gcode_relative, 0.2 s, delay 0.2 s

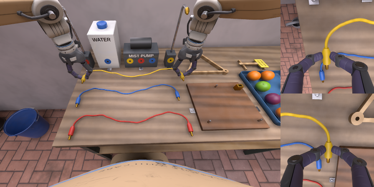R 487 -219 925, 0 0 -100, -1 -100 0, 9, tips 0 -10 144, 0 15 145. L 486 253 923, 0 1 -100, -1 -100 -1, 10, tips 0 12 144, 0 -15 146. Base. Head -2 54. Camera 99 -3 1318, 58 -2 -82, -4 -100 0

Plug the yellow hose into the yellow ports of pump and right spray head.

T1 G91 G1 X1.7 Y-0.4 Z-17.8 A-0.4 B1.7 C-0.2 S0.0
T2 G91 G1 X0.0 Y0.0 Z0.0 A0.0 B0.0 C0.0 S0.0
